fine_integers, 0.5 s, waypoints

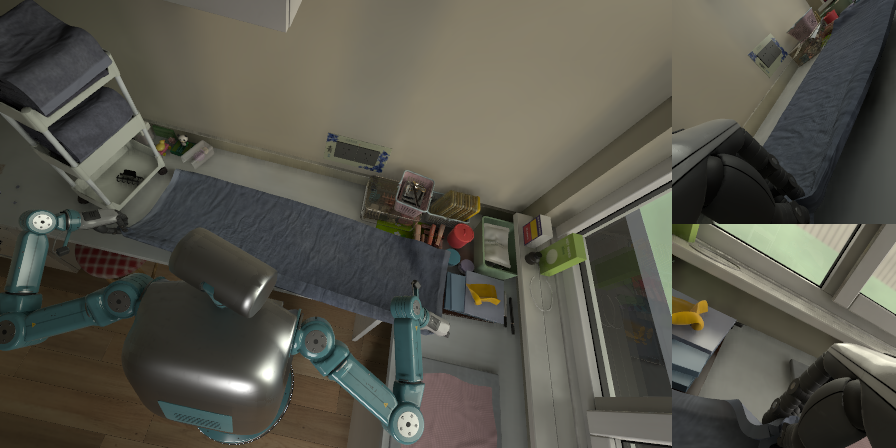R 276 -620 865, 17 -24 -96, -30 -94 18, 0, tips 4 42 122, 22 46 124, 5 62 123. L 353 442 865, 17 -17 -97, -69 68 -24, 1, tips 15 -32 125, 21 -48 125, 3 -47 126. Camera -25 -189 1928, 48 -4 -88, 19 -97 15
27608,-61997,86460,28805,-4260,2991,0,440,4232,12199,2173,4610,12426,493,6167,12349,35294,44234,86459,-11699,27964,-3457,62,1542,-3161,12474,2116,-4793,12488,311,-4655,12564

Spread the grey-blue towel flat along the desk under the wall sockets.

22543,-61694,82260,29387,-8568,2308,20,1795,6710,11122,1797,2886,11510,464,5867,12189,30922,44947,82075,-7363,29447,-4677,0,1801,-6281,11226,1853,-2859,11511,478,-3744,11977
